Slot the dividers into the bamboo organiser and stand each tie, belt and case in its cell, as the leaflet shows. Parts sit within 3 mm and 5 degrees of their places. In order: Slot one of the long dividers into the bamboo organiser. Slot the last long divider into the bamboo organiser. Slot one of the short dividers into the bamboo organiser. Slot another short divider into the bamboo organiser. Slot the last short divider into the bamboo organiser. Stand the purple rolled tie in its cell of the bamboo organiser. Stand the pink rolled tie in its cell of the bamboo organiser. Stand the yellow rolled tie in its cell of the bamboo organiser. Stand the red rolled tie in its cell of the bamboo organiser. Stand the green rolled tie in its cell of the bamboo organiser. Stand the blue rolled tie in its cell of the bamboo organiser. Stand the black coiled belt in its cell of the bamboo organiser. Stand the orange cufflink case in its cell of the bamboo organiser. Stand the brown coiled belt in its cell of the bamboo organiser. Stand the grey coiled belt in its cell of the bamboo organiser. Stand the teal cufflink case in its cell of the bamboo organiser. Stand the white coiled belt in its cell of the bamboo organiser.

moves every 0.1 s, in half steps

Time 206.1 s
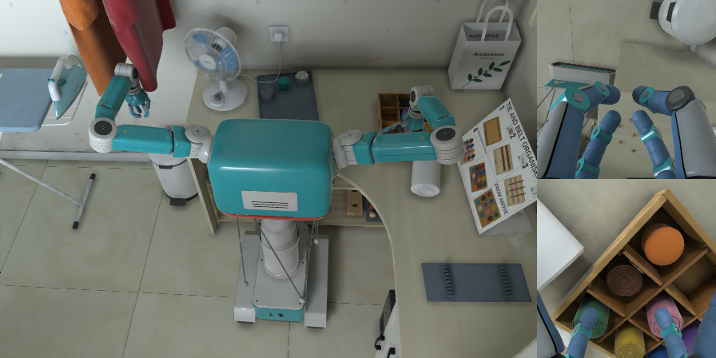C555 R608878561491599493508508599126t500395599i604500600m500549623r450500624e618808493 L344860587500600499424500565020t500517623i517500623m500483623r483500623e338811516

L498498496 B496500542
R500498500 B495501556
L499498499 B494502566
R497498503 L499498499 B494502571
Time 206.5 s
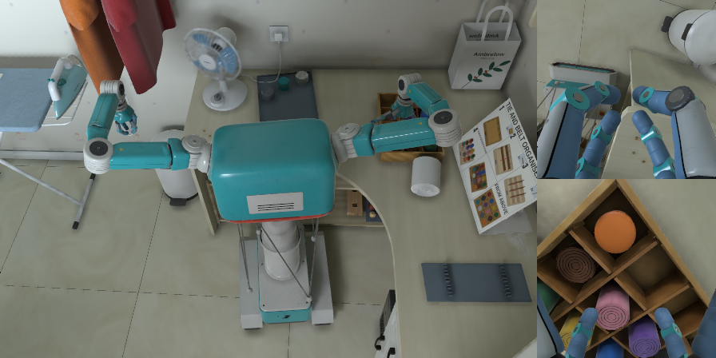C555 R599878578492599491493508599126t500395599i604500600m500549623r450500624e620808511 L334860562500600499415500553020t500517623i517500623m500483623r483500623e339811494

R499498501 L500498497 B494504570
B495505564
B496506553
R501498499 B497507538
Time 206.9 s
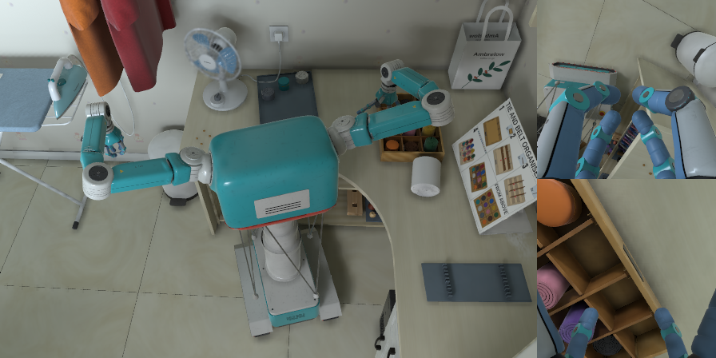C555 R587878594493599490477508597126t500395599i604500600m500549623r450500624e618808533 L329860537500600500408500539020t500517623i517500623m500483623r483500623e344811468

L500498503
R501498499 L500498503
R503498497 L501498501
hold
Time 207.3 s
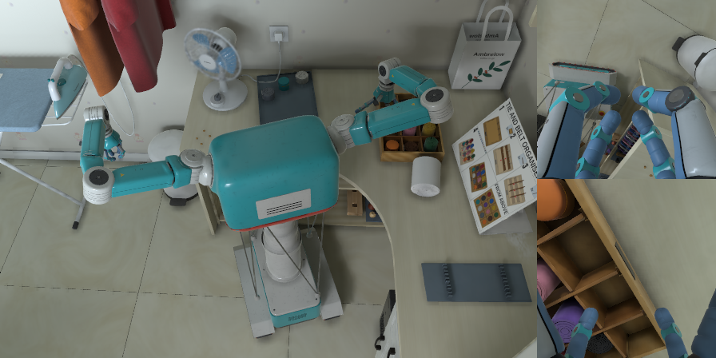C555 R586878595493599490476508597126t500395599i604500600m500549623r450500624e618808536 L328860534500600499407500537020t500517623i517500623m500483623r483500623e345811464

hold
hold
hold
hold
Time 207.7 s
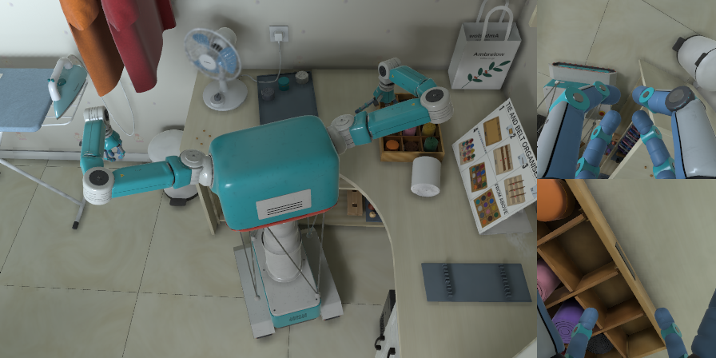C555 R586878595493599490475508597126t500395599i604500600m500549623r450500624e618808536 L328860534500600499407500537020t500517623i517500623m500483623r483500623e346811463

hold
hold
R478498512500508500500 B500500500
R453500524500518500500
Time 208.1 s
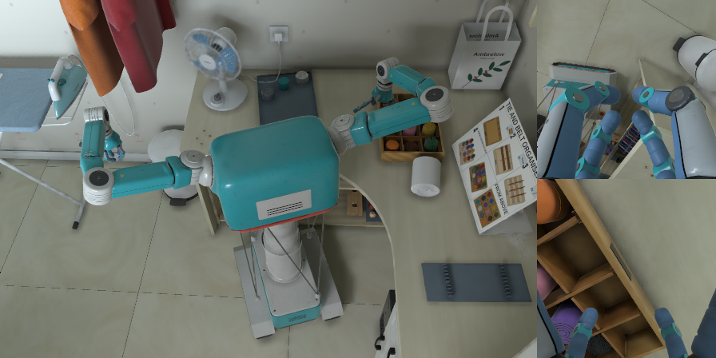C555 R583878596493599490479508597126t500395599i604500600m500549623r450500624e618808537 L329860533500600499407500537020t500517623i517500623m500483623r483500623e346811463

R430502534500528500500
R417502543500534500500
R410502547499534501500
R410502544500536503500
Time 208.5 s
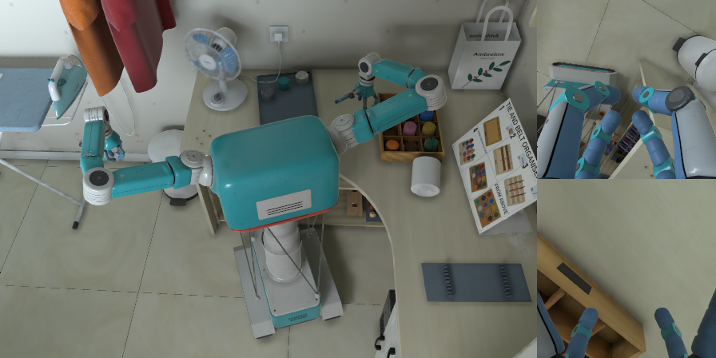C555 R565879606491599491503509600126t500395599i604500600m500549623r450500624e617811554 L328860533500600499407500537020t500517623i517500623m500483623r483500623e346811463

R411502546501536501500
R411502546500536500500 L500498500
R410502544500536500500
R411500546501536501500
